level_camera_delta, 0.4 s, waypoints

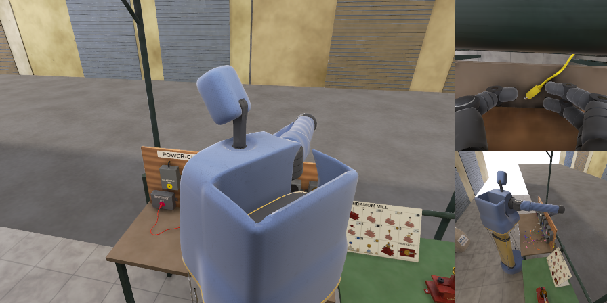R 92 1180 1468, 0 100 -3, 97 0 -25, 45, tips 0 -35 159, 15 33 160, -15 33 160. Base. Camera 1197, -1 46 89, 100 1 0

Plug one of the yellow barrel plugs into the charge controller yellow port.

R501519498500497500500t500500500i500500500m500500500 B500500500
